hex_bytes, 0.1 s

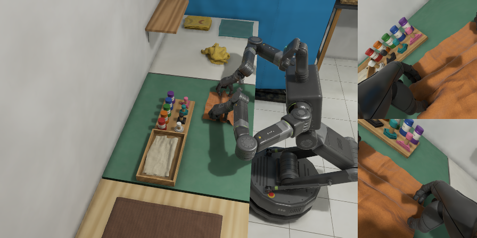R 273 1310 1521, -3 100 -4, -98 -2 22, 41, tips 15 18 125, 24 73 126, 6 74 125, -10 40 66, -21 39 59. L 217 1311 1313, 0 100 6, 95 2 -30, 49, tips 15 -13 125, 23 -77 125, 6 -77 125, -10 -40 65, -21 -39 59. Base. Camera 1327, -1 71 71, 100 1 0

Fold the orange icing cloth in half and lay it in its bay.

80D7FB7DA80080080095F7FF81480D8008008008008008008008008008008008007F78017D4800800800759800800800800800800800800800800800800800800800800800800
